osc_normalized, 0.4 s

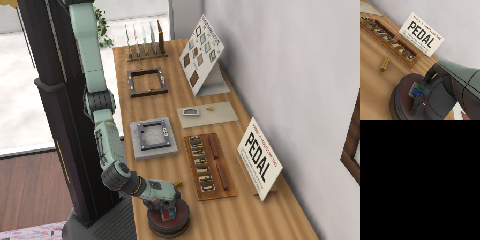R 581 -154 906, 5 7 -100, 58 81 9, 8, tips 22 36 129, 24 73 129, 8 54 76, -14 52 67. Base. Camera 1246 -785 1979, -54 59 -60, 76 65 -4

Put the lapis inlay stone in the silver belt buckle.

[-0.008, 0.006, 0.055, 0.000, 0.000, 0.000, 0.86, 0.000, 0.000, 0.000, 0.000, 0.000, 0.000, 0.000, 0.000, 0.000, 0.000, 0.000, 0.000, 0.000, 0.000, 0.000]
